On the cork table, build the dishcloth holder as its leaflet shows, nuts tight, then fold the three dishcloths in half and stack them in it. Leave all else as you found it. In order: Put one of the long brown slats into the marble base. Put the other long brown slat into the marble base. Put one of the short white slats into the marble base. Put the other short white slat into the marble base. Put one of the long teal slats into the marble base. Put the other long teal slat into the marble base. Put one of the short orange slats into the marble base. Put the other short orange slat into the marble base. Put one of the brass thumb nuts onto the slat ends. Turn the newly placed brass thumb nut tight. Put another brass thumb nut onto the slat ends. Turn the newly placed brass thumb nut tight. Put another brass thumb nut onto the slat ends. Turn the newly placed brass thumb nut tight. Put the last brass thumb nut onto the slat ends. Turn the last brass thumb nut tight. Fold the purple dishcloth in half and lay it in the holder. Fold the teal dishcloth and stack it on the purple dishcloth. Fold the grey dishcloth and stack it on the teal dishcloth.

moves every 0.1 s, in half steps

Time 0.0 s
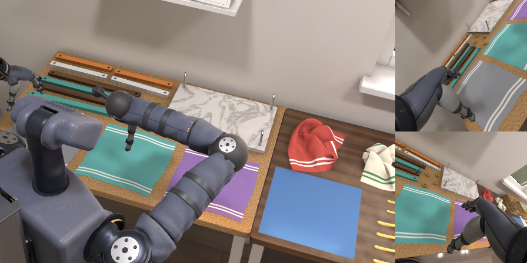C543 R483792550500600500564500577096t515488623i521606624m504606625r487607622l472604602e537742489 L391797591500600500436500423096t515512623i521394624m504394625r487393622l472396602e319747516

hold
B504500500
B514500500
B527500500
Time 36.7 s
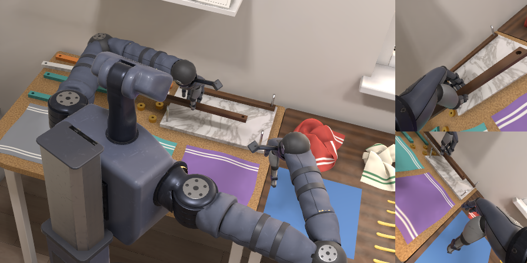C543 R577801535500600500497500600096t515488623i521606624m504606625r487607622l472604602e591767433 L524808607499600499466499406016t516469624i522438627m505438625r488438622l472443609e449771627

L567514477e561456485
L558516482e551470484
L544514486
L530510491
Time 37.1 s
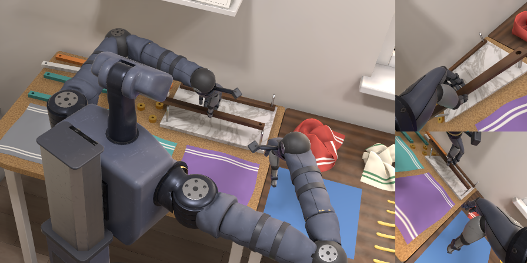C543 R577801535500600500497500600096t515488623i521606624m504606625r487607622l472604602e591766433 L537811603499600499466499406016t516469624i522438627m505438625r488438622l472443609e461764623

L514506496
hold
hold
hold
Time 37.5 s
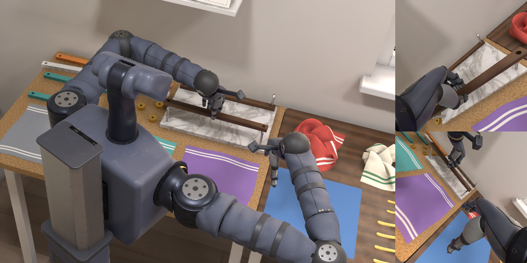C543 R577801535500600500497500600096t515488623i521606624m504606625r487607622l472604602e591766433 L539812603499600499466499406016t516469624i522438627m505438625r488438622l472443609e463765623

hold
L500500500
L500502500
L500504500500498500500
L499504502
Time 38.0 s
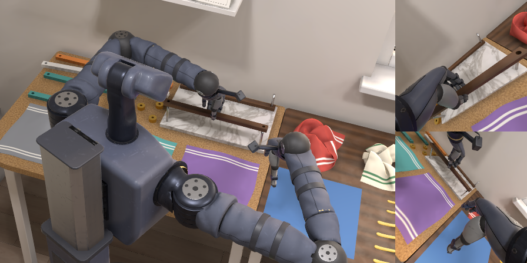C543 R577801535500600500497500600096t515488623i521606624m504606625r487607622l472604602e591766433 L539812603499600499467499406016t516469624i522438627m505438625r488438622l472443609e463765623

L499502502500498500500
L500500500
hold
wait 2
L500502500
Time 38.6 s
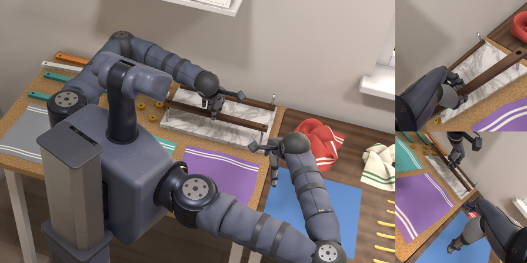C543 R577801535500600500497500600096t515488623i521606624m504606625r487607622l472604602e591766433 L539813603499600499467499405016t516469624i522438627m505438625r488438622l472443609e463766623

L500504500
L500504500
L500504500
L500506500
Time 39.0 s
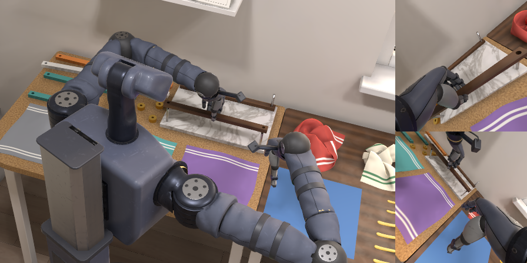C543 R577801535500600500497500600096t515488623i521606624m504606625r487607622l472604602e591766433 L539814603499600499467499405016t516469624i522438627m505438625r488438622l472443609e463766623

L500506500
L500506500
L500506500
L500506500
